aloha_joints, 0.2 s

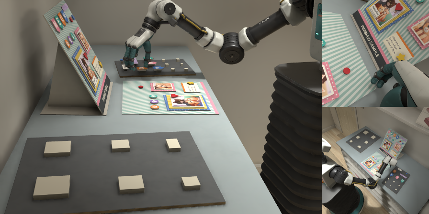R joints 39 33 90 47 -90 -21, 579 -381 63, 0 0 -100, 90 43 0, 48, tips 15 15 124, 24 78 125, 7 78 125, -10 40 66, -21 40 59. Torso joints 273. Base. Camera 876 1026 506, -25 -89 -39, -97 25 4
[0.685, 0.570, 1.574, 0.826, -1.567, -0.365, 0.50, 0.015, 0.015, 0.124, 0.024, 0.078, 0.125, 0.007, 0.078, 0.125, -0.010, 0.040, 0.066, -0.021, 0.040, 0.059, 0.273, 0.000, 0.000, 0.000]

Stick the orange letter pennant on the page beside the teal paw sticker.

[0.676, 0.717, 1.518, 1.008, -1.543, -0.463, 0.50, 0.015, 0.014, 0.124, 0.024, 0.078, 0.125, 0.007, 0.078, 0.125, -0.010, 0.040, 0.066, -0.021, 0.040, 0.059, 0.273, 0.000, 0.000, 0.000]
